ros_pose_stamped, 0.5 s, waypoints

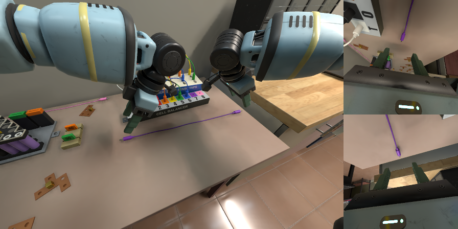R 573 -297 901, 11 -56 -82, 98 19 0, 60. L 494 93 908, -11 56 -82, -98 -20 -1, 60. Base. Camera 238 -9 1170, 71 -7 -70, -10 -99 0
right_pose: {position: {x: 0.5732, y: -0.2970, z: 0.9012}, orientation: {x: 0.608, y: 0.734, z: -0.193, w: 0.232}}
right_gripper: {position: 0.0599}
left_pose: {position: {x: 0.4943, y: 0.0931, z: 0.9077}, orientation: {x: -0.740, y: 0.602, z: 0.230, w: 0.193}}
left_gripper: {position: 0.0600}
base: {forward: 0.0000, left: 0.0000, turn_left: 0.000}

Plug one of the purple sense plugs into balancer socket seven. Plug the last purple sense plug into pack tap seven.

right_pose: {position: {x: 0.5710, y: -0.2986, z: 0.8941}, orientation: {x: 0.603, y: 0.736, z: -0.198, w: 0.237}}
left_pose: {position: {x: 0.4933, y: 0.0964, z: 0.9001}, orientation: {x: -0.735, y: 0.605, z: 0.236, w: 0.195}}
base: {forward: -0.0001, left: 0.0001, turn_left: 0.000}
